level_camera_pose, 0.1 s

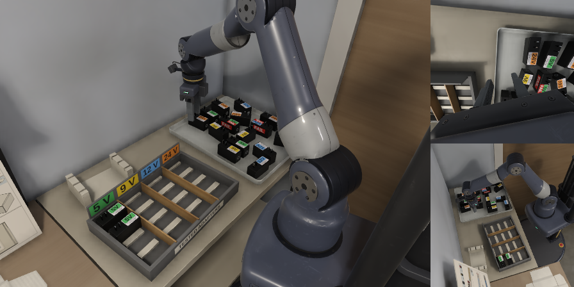R -53 580 903, 1 100 -1, 33 1 94, 42. Base. Camera 705, 2 62 79, 100 -3 0
R487645476501600499533501594042 B500500500

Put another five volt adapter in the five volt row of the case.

R492645490501600500549500587042
